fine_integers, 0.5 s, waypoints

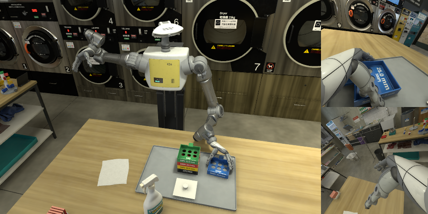R 298 -522 1273, 79 23 -58, 11 -97 -23, 104, tips 9 -10 133, 25 112 135, 7 113 135, -11 113 131. L 599 408 813, 72 -6 -69, -15 -99 -7, 104, tips 8 20 128, 25 -116 133, 7 -117 134, -11 -121 127. Base. Camera 1604 310 1876, -82 -19 -55, -20 98 -4
29807,-52226,127325,-25832,47,-12864,10370,876,-996,13308,2490,11224,13492,654,11267,13535,-1139,11307,13135,59884,40822,81311,-28694,2587,-12359,10370,756,2043,12764,2529,-11576,13325,652,-11657,13369,-1125,-12098,12713,0,0,0

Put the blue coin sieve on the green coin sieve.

29809,-52240,127318,-25835,39,-12880,10370,877,-993,13308,2491,11221,13493,655,11266,13535,-1140,11305,13136,59908,40806,81260,-28706,2585,-12370,9869,800,-13,13217,2460,-10100,13769,649,-10790,13474,-1137,-11741,12830,-5,9,-1
